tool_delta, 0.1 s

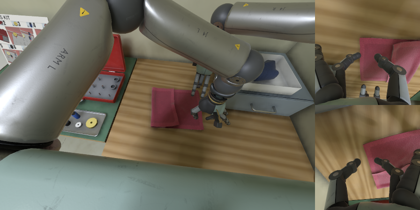R 214 495 453, -2 100 0, -25 0 -97, 33, tips 0 -26 145, 23 102 129, 0 24 146, -23 102 130. L 196 498 244, -2 100 0, -100 -2 10, 32, tips 0 26 145, 23 -102 129, 0 -24 147, -23 -103 129. Base. Camera 585, -1 85 53, 100 1 0

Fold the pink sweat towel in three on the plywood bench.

R490501498500501500499t500500500i500500500m500500500r500500499 L499509498501500500499t500500500i500501501m500500500r500500501 B500502500
